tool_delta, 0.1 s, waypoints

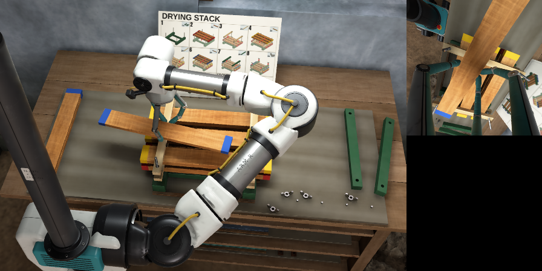R -125 1104 843, 1 100 0, 28 0 96, 43, tips 0 -44 199, 8 18 195, -8 18 195. Base. Camera 1302, -1 81 59, 100 1 0

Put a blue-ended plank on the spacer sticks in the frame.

R462500507501499488484t500527495i498485497m503485497 B500500500
